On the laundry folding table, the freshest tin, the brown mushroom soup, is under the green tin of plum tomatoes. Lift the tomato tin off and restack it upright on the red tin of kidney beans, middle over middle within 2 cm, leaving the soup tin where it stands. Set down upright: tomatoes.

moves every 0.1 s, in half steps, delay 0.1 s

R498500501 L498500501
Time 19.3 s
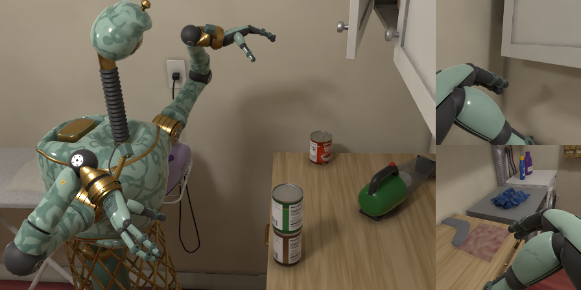C530 R464642423577563500498502400081t513490603i518589604m503590605e397653425 L525607575576550459438535430081t513510603i518411604m503411605e477639610

Lt500501500i500498500
Lt500507497i500492496m500495498
Lt500513493i500486493m500489494
L496500501t499517489i500482488m500482489
Lt499515489i500485489m500487490
R496500501 Lt499510491i500490491m500491492
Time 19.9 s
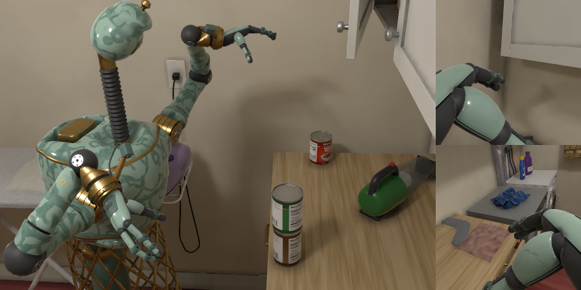C530 R464642423577563500498502400081t513490603i518589604m503590605e397653425 L525607575576550459438535430081t513522598i518400599m503401600e477639610

Li500494493m500494494
Li500497496
Lt501500500i500501500m500499500
L499506492502502499500t501496504i500506505m500504504
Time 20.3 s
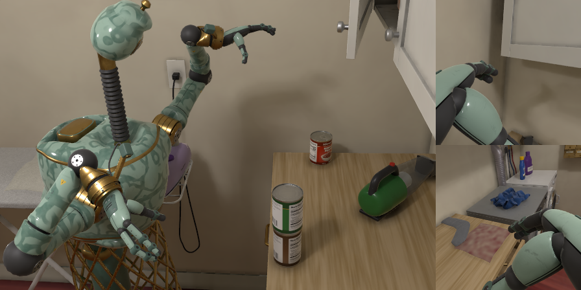C530 R464642423577563500498502400081t513490603i518589604m503590605e397653425 L525607575576550459438535430081t512531589i518390590m503390591e477639610

L499512479503504501500i500505504
L501524463505508502500t500496504i500505504m500505504e514502492
L503536445510514503500t500497502i500503503m500504503
L504548432515518505500
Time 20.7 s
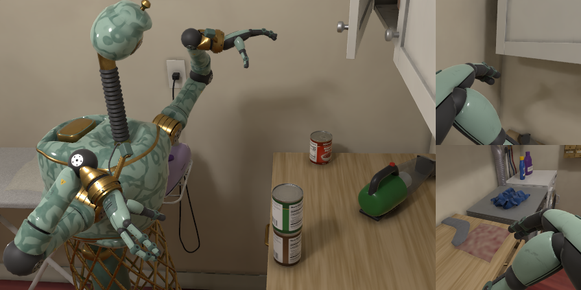C530 R464642423577563500498502400081t513490603i518589604m503590605e397653425 L525610570574552457436536433081t513528593i518395594m503394595e479639609

R498500501 L503556424520524507500t500498501
L503560424520528507500t500499500i500502500
L503560428521528509500t500497502i500505502m500503501
L502562433521528509500t500499501i500500499m501500500
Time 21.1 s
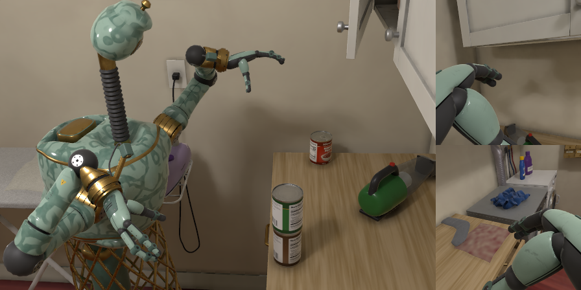C530 R464642423577563500498502400081t513490603i518589604m503590605e397653425 L526623554564561454424541450081t513525594i518397596m503397597e482639608

L501562435521528509500i500499499m500499500
L502562437521528509500m500499500
L504564438520528507500i500499500
L504568438520528507500
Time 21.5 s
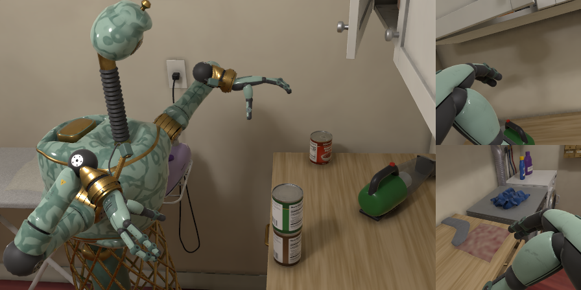C530 R464642423577563500498502400081t513490603i518589604m503590605e397653425 L527637538549573453413542474081t513524596i518398596m504397597e486638604

L504572437523528509500
L504574438520526507500
L506576442517524506500
L506570448513520506500
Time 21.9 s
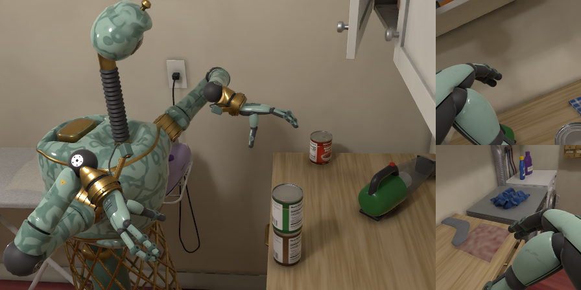C530 R464642423577563500498502400081t513490603i518589604m503590605e397653425 L528653524535583457408539499081t513524595i518398596m504397597e491638598

L508560460508512503500
L507546474505506502500
L504532483
L502518493500502500500
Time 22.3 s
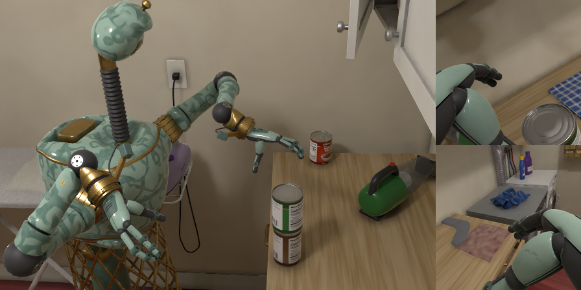C530 R464642423577563500498502400081t513490603i518589604m503590605e397653425 L529667514528587460407535512081t513524595i518398596m504397597e497639591

hold
hold
hold
hold
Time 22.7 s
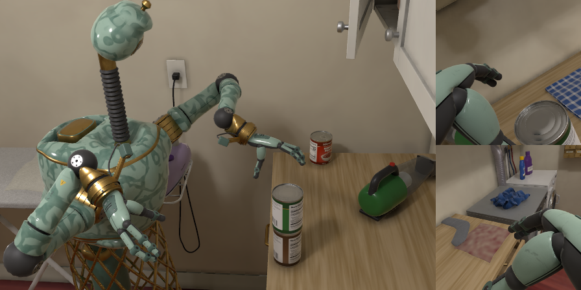C530 R464642423578563500498502400081t513490603i518589604m503590605e397653425 L530669513528588460407535513081t513524595i518398596m504397597e498640590

hold
hold
L500500504
hold
L498498505
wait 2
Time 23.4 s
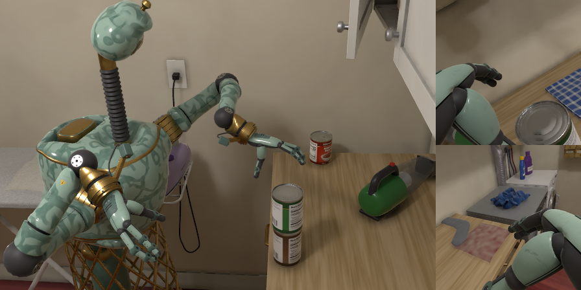C530 R464642423577563500498502400081t513490603i518589604m503590605e397653425 L530669513528587460407535513081t513524595i518398596m504397597e497640590

L510512498t500497502i500506503m500505503
L522526491t500495503
L524544484500498500500i500505503
L519558482
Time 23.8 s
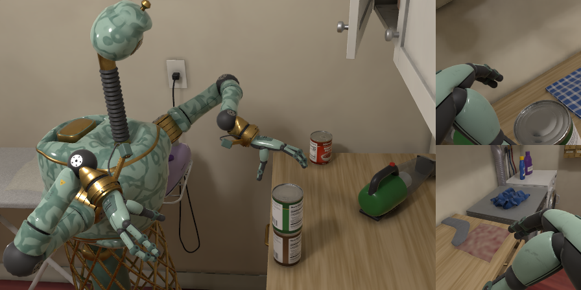C530 R464642423578563500498502400081t513490603i518589604m503590605e397653425 L532672512528587460407535513081t513522597i518402598m504400599e499641589

L510556481t500498501m500501501
L500546483m500501500e519526476
L496534489t500490504i500507503m500505502
L495524493t500499501i500506504m500507504
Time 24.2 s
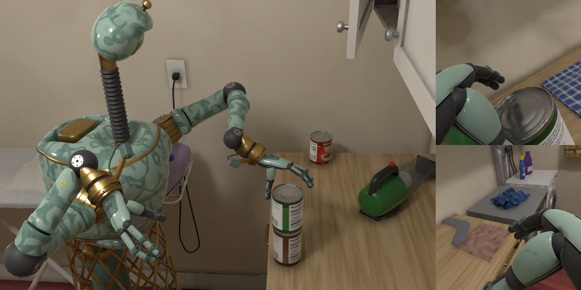C530 R464642423577563500498502400081t513490603i518589604m503590605e397653425 L535684507528588461407535512081t513518599i518403600m504402601e503646583

L497512499t500491504i500509505m500511504
L499502503t500494503i500509503m500510503
Lt500504498i500511502m500510501
L501498502i500498500m500512501
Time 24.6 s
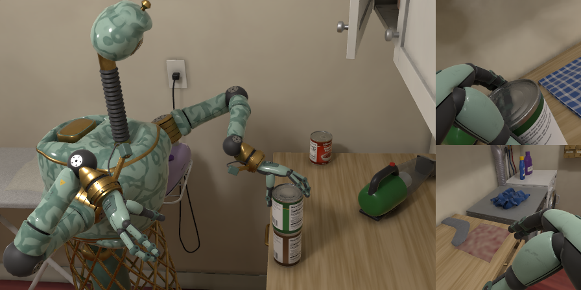C530 R464642423578563500498502400081t513490603i518589604m503590605e397653425 L535687506528587461407535512081t512512602i518411604m504413605e504647582

L501498502i500495499m500513500
L499496503t501490503i500510502m500502500
Lt501476506i500522503m500504500
Lt501464506i499529502m500507500
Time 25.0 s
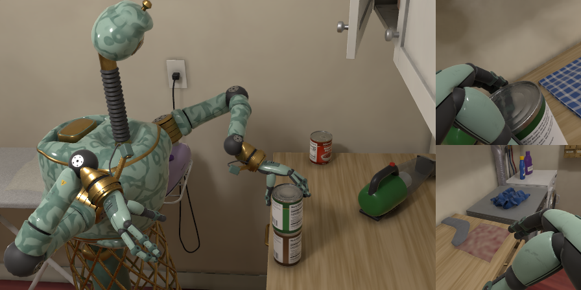C530 R464642423577563500498502400081t513490603i518589604m503590605e397653425 L535686506528588461407535512081t512517600i518412605m504422605e504647582

Lt501467504i499524500m500510500
L499502503t500467503m500511499
hold
L500498504
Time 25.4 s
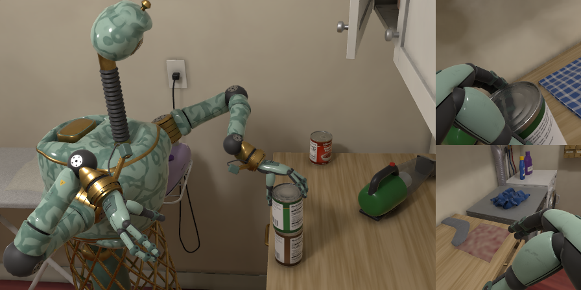C530 R464642423578563500498502400081t513490603i518589604m503590605e397653425 L535686506528588461407535512079t513511602i518419606m503422605e504647582

L502486510
L503472520
L513462544497496499500
L520460569497492499500t499472502i499522500m501513499
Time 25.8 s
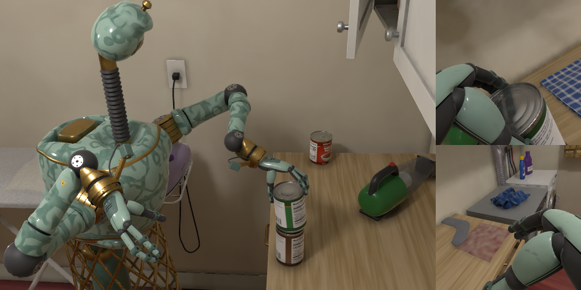C530 R464642423577563500498502400081t513490603i518589604m503590605e397653425 L536684508528588461407535512077t513509603i518419605m503421605e503646584

L525464589499486498500
L529474598500482500500
L532484601500478500500
L534490601502474499500
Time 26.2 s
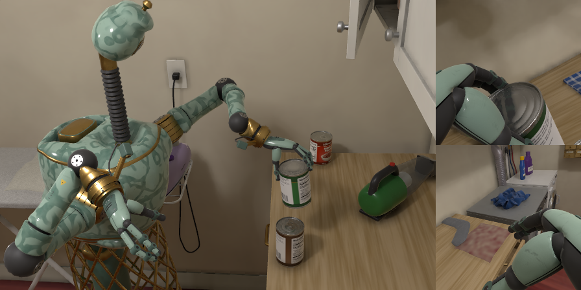C530 R464642423578563500498502400081t513490603i518589604m503590605e397653425 L542677526531587462406535503076t513509603i518419605m503421605e495647598

L535492598502472499500
L533494599502470499500
L533494599502470499500t499473502
L533494599502468499500
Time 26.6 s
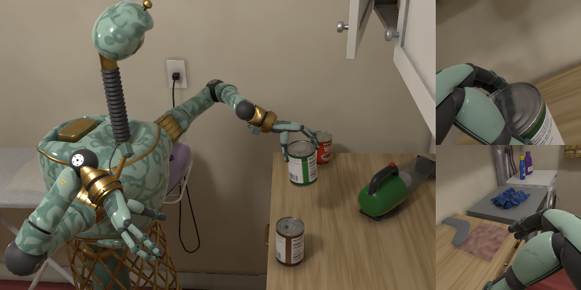C530 R464642424577563500498502400081t513490603i518589604m503590605e397653425 L550676548538587470408535484076t513509603i518419605m503421605e487652608

L531496599500468500500
L531496599500468500500
L532496597502468499500
L532496597501468497500
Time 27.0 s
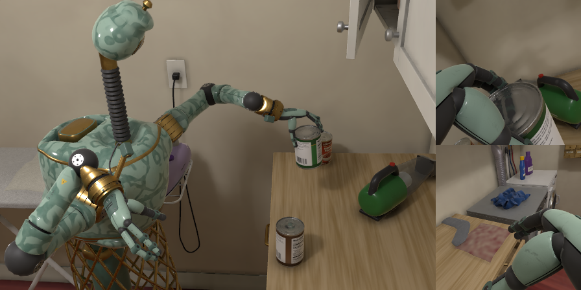C530 R464642424577563500498502400081t513490603i518589604m503590605e397653425 L558676570543588479414534462076t512509603i518419605m503421605e482657613

L532496597501468497500t499474502m502514500
L532496597502468499500
L534496596502470499500
L534496596502470499500
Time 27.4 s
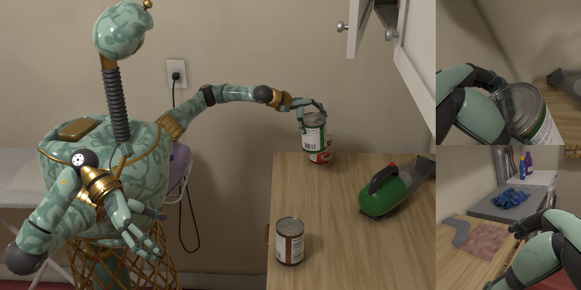C530 R464642424577563500498502400081t513490603i518589604m503590605e397653425 L567676593547588490425534443076t512509603i518419605m503421606e481658614

L532498595502472499500
L532500595504474499500
L533504592503478497500e536492476
L531508587501480497500
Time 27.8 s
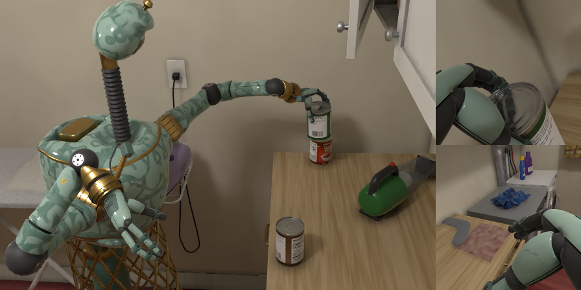C530 R464642424577563500498502400081t513490603i518589604m503590605e397653425 L575677615548588500438534429076t512509603i518419605m504421606e484656611

L523516572502486499500t499475502i498523500
L519518555502492499500
L509518531
L502514512
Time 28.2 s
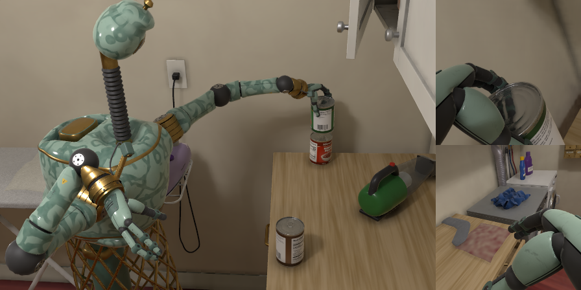C530 R464642424577563500498502400081t513490603i518589604m503590605e397653425 L581682632547588505446533423076t512509603i518419605m504421606e491655605

L496506501
hold
hold
Lt500476502
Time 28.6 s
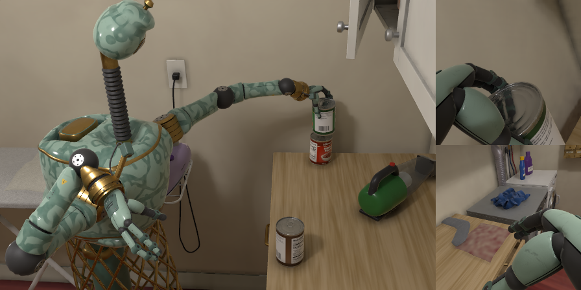C530 R464642424577563500498502400081t513490603i518589604m503590605e397653425 L583684635548588506446534423076t512509603i518420605m504421606e493656604

hold
hold
L491500493498500501500
L489504489495500504500
L488506490493500505500
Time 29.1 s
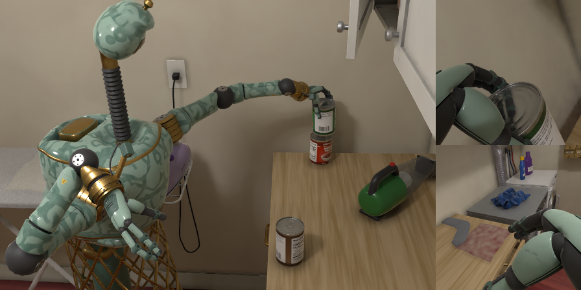C530 R464642424577563500498502400081t513490603i518589604m503590605e397653425 L582685634547588505446533423076t512509603i518420605m504421606e493656604

L488508492495500504500
L491508493
L492506495498500501500t499478502i499522500m501513499
L492506497t500490502i499511501m500506500
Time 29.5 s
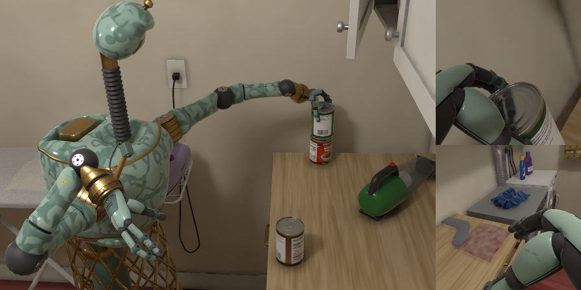C530 R464642424577563500498502400081t513490603i518589604m503590605e397653425 L582688633545589502446529421076t512509603i518420605m504421606e493656604

L493504498t500501500i500500501m500500501
L492500497t500502500i500499500m500498500
Lt499502500i500498500m500497500
Lt500502499i500498500m500497499
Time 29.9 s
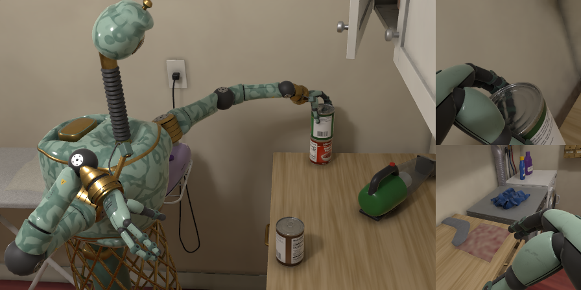C530 R464642424578563500498502400081t513490603i518589604m503590605e397653425 L581689633545589501445528421081t513512603i518417605m503419607e493657603

Lt500504498i500492498m500490498
Lt500512493i499483491m500483493
Lt500513492i499483490m500482491
Lt498508495i500489493
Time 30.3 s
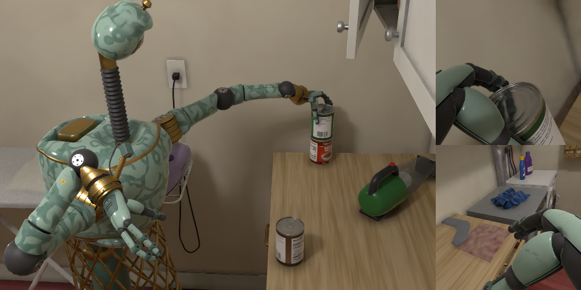C530 R464642424577563500498502400081t513490603i518589604m503590605e397653425 L581689633545590501445528421081t513517600i518408603m503410604e493657603

L492498497t499502498m500494496
L492498495t501499500
Lt501499500
hold
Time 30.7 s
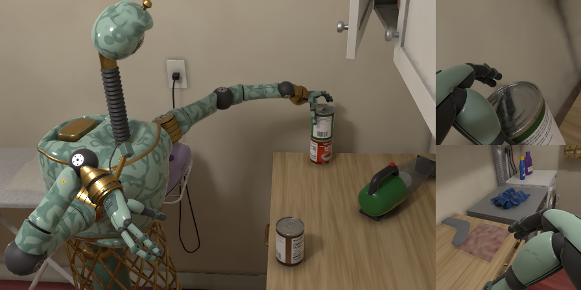C530 R464642424577563500498502400081t513490603i518589604m503590605e397653425 L581689632545590501445528421081t512524596i518398596m503398597e493657604

hold
L491488499
L488476502
L483464506
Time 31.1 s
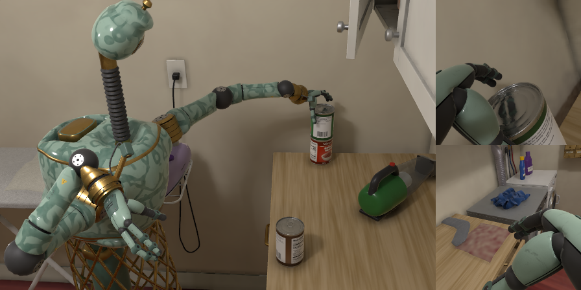C530 R464642424577563500498502400081t513490603i518589604m503590605e397653425 L580687633544590501445528421081t513524596i518398596m503397597e492657604

L479454506
L472444506
L469436503
L466442496
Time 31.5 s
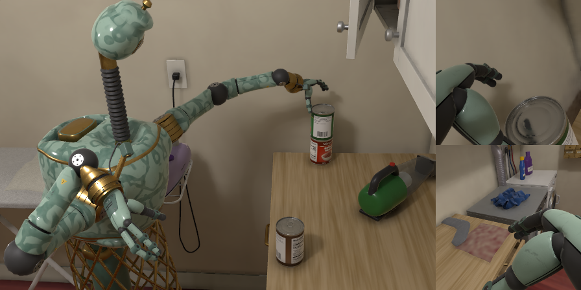C530 R464642424577563500498502400081t513490603i518589604m503590605e397653425 L576677634545590501445528421081t513524596i518398596m503397597e489654607

L468452489
L473466487
L481478488
L488490492
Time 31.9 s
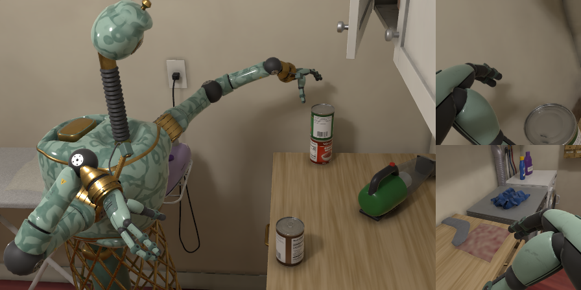C530 R464642424577563500498502400081t513490603i518589604m503590605e397653425 L570667632545589501445529421081t513524596i518398596m503397597e485653611

hold
hold
hold
hold
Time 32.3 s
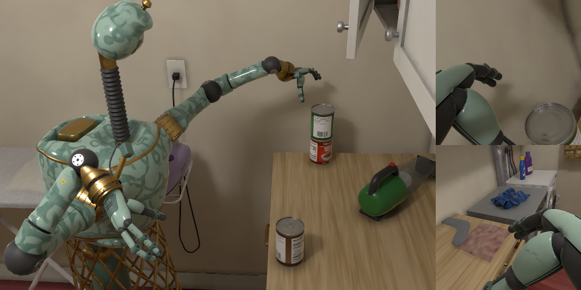C530 R464642424577563500498502400081t513490603i518589604m503590605e397653425 L570667632545590502445528421081t513524596i518398596m503397597e484654611

hold
hold
hold
hold
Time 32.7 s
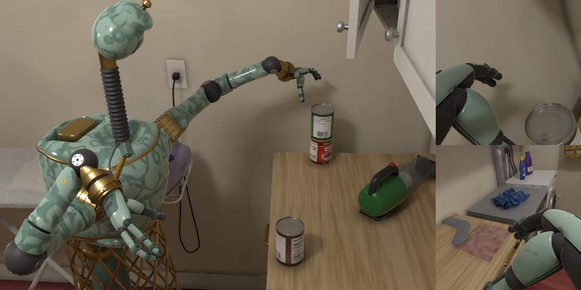C530 R464642424577563500498502400081t513490603i518589604m503590605e397653425 L569667632545590501445528421081t513524596i518398596m503397597e484654611

done
